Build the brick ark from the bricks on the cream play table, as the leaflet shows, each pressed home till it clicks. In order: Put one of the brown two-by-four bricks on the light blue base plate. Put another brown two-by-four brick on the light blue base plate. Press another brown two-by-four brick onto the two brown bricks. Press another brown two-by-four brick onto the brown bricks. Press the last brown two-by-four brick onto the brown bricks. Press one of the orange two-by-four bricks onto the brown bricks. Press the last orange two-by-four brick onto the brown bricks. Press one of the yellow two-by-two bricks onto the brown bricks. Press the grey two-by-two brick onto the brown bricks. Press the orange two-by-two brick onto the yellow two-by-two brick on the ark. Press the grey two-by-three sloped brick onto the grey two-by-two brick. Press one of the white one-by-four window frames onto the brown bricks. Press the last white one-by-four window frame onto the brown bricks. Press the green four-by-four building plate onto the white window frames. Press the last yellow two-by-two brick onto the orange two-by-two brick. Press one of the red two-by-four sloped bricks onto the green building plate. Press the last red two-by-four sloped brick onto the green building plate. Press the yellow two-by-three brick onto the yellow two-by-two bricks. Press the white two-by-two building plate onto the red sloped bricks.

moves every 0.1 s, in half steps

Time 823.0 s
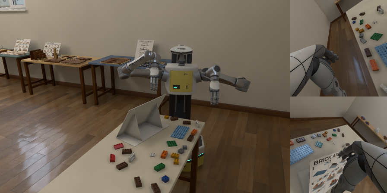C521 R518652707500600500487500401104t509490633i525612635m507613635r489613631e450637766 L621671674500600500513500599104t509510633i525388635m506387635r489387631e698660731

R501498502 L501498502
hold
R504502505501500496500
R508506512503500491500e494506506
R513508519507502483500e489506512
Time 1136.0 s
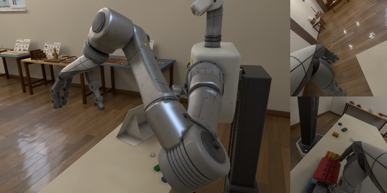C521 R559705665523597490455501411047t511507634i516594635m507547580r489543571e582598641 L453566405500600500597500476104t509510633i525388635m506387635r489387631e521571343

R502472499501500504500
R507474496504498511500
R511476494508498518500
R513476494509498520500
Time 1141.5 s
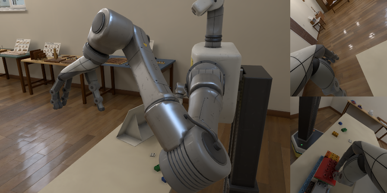C521 R560702664510599497456501410000t517542632i518558632m507547576r489544568e591589643 L454566404500600500597500476104t509510633i525388635m506387635r489387631e521571343

R501482496t498491503i498509503m500500502r500500503
R501466497t498489503i498510503
R501466497t499493502i499506502
R503482497m500500502
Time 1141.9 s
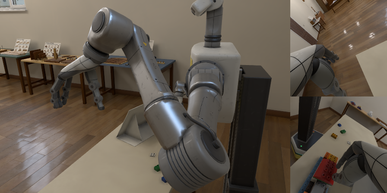C521 R560698664509600496456500410007t516534634i517567635m507547578r489544571e592584644 L453566405500600500597500476104t509510633i525388635m506387635r489387631e521571343

Rm500500502
hold
hold
Rt500499500i500502500m500500501
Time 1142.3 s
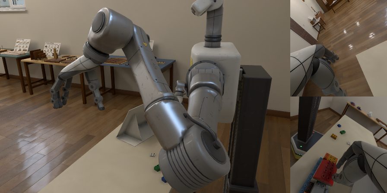C521 R560697664509600496456500410007t516534634i517567636m507547580r489544571e592584644 L453566405500600500597500476104t509510633i525388635m506387635r489387631e521571343

Rt498490502i500513503m499501510
Rt496474503i502528503m498515537
Rt494465499i505535499m497545550
Rt495468496i508529496m500559539
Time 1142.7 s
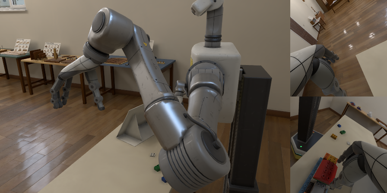C521 R560697664509600496456500410055t511509637i519596638m505564620r489544571e592584644 L454566404500600500597500476104t509510633i525388635m506387635r489387631e521571343

Rm502545515
Rm503523502
hold
Ri501501500
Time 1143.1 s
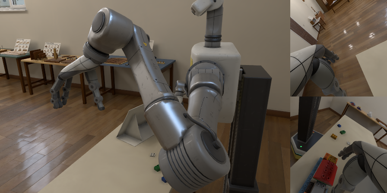C521 R560697664509600496456500410104t509490633i525612635m507611636r489544571e592584644 L453566405500600500597500476104t509510633i525388635m506387635r489387631e521571343

R500488494t501505501i501495501m500495500
R497470484t501509501i500491501m500491500
R493468460501500502500t502511500i500489500m500489499
R487484429t502510500i500490500m500490500
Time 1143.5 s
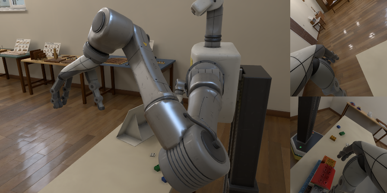C521 R559694662509600496456500410091t510497634i526604636m507605636r489544571e594577645 L453566405500600500597500476104t509510633i525388635m506387635r489387631e521571343

R482504407501500504500t502510500i500491500m500490500
R478516402t502510500i500490500m500490500
R480524403501500504500t502510500i500490500m500494500
R479526406t501504500i500497500m500495500
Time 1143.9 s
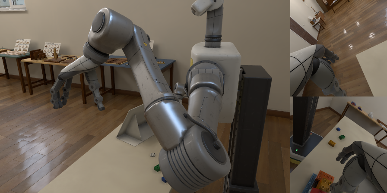C521 R555696640507600498457501410062t512512634i526589636m507591635r489544571e596573645 L453566404500600500597500476104t509510633i525388635m506387635r489387631e521571343

R481526405499500504500t501503500i500497500m500496500
R481526405499500504500t500506500i500497500m500496500r500500499
R480528403499500504500t500499500i500499500m500499500r500499500
R479528404501500504500t500499500
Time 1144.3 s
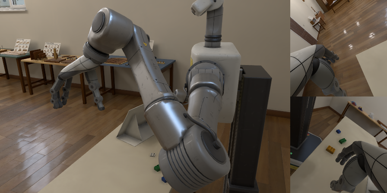C521 R550703620505600498457500410054t513516634i526586636m507587635r489543571e597578644 L454566404500600500597500476104t509510633i525388635m506387635r489387631e521571343

R479528406501500504500t500499500r500500501
R482526407501500504500
R481528405
R479530406501500504500
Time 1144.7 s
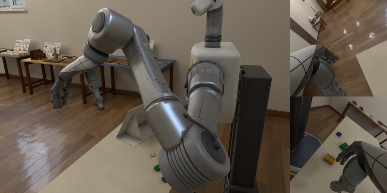C521 R545709600503600499456501410056t513515634i526587636m507587635r489543572e594587643 L453566404500600500597500476104t509510633i525388635m506387635r489387631e521571343

R482532415501498504500
R486536427499498504500
R489538449
R497536472
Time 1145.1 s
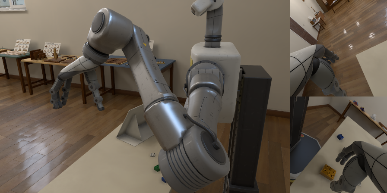C521 R542717585500600500457500410056t513515634i526587636m507587635r489543572e590598640 L453566404500600500597500476104t509510633i525388635m506387635r489387631e521571343

R500524487
R501510496
hold
hold
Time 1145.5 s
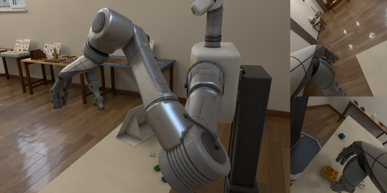C521 R541720583500600500457500410056t513515634i526587636m507587635r489543572e590602639 L453566404500600500597500476104t509510633i525388635m506387635r489387631e521571343

hold
R501504502503502501500t501503500i500497500m500496500
R501510504t501507500i500493500m500493500
R501522502t502510500i500490499m500490500
R501532502t502511500i500489499m500490500
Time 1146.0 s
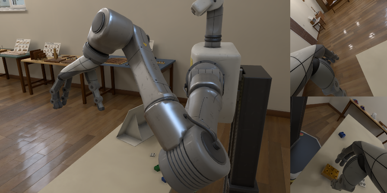C521 R541723583500600501456500410042t514522634i526580636m507580635r489543572e590604638 L453566404500600500597500476104t509510633i525388635m506387635r489387631e521571343

R502528499t502510500i500490500m500490500
R502514499t501508500m500495500
R502504499t500498500i500501500m500499500
Rt501511497i499495498m500494498r500500498
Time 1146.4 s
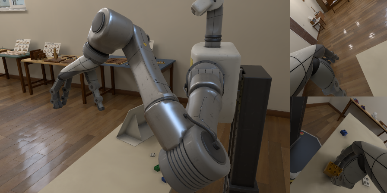C521 R541727583500600501456500410029t515528635i526573636m507573636r489543572e590607636 L453566404500600500597500476104t509510633i525388635m506387635r489387631e521571343

Rt502525492i498488496m499488495r500500497
Rt504534487i498484495m499484493r500500497
Rt503532487i498484495m499484493r500500497
Rt503533487i498483495m499483493r500500497
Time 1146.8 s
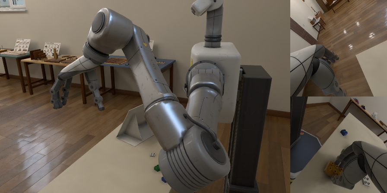C521 R541727583500600501456500410026t515530633i525572635m507572635r489543568e590607636 L453566404500600500597500476104t509510633i525388635m506387635r489387631e521571343

Rt503532488r500500497
R500496500t503532488r500500497
R501476504500504500500t503532488r500501497
R504452511500508500500t503532488r500501497
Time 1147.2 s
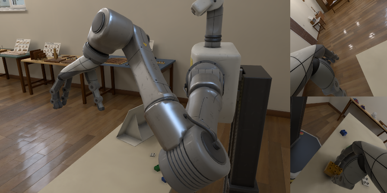C521 R541725584500600501455501410026t515530634i525572635m506572635r489544564e591606637 L453566404500600500597500476104t509510633i525388635m506387635r489387631e521571343

R509434527500518500500t503531488r500501497
R514430542498528501500t503531488r500501498
R519438551498534501500t502531489i498484495m500484494
R520452554501536502500t502531489r500502499
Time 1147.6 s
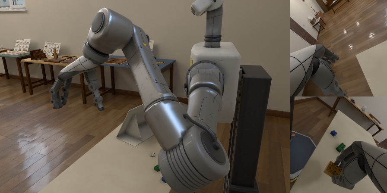C521 R543711591500600500440500420026t515530634i525572635m507572635r489545561e602593639 L453566404500600500597500476104t509510633i525388635m506387635r489387631e521571343

R517462558501536502500t502530489
R516468556500536500500t502530489
R516472556500538500500t502530489
R518474555503538501500t502529489
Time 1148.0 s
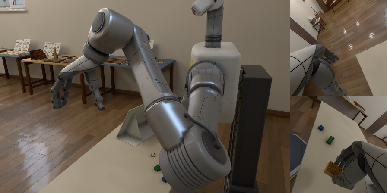C521 R546704603500600499421500439026t515530634i525572635m508572635r489547560e616587636 L453566404500600500597500476104t509510633i525388635m506387635r489387631e521571343

R519476557503538501500t502529490
R518476555501538502500t502529490i499485496m499485494
R518478555501538502500t502529490
R519480557502536499500t502529490
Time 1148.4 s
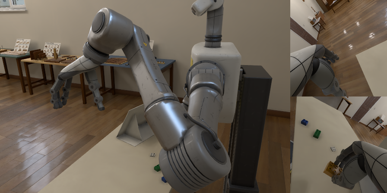C521 R549698615500600499407500462026t515530634i526571635m508572635r489547560e628583630 L454566404500600500597500476104t509510633i525388635m506387635r489387631e521571343

R519482557502538499500t502529490
R519482557503538501500t502528490i497486496
R519484557503538501500t502527491i498487496
R518484555502538499500t502527491i498487496m498486495
